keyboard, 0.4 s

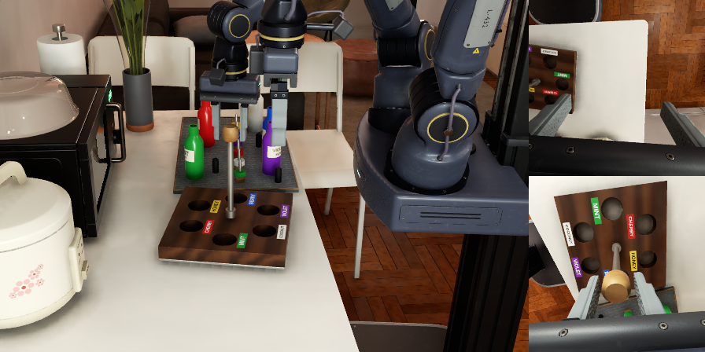R -57 505 1213, 0 100 0, -99 0 13, 41. L 30 364 924, 0 100 0, -3 0 -100, 110. Base. Camera 1474, 1 44 90, 100 -2 0

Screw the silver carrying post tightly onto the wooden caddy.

R> q47
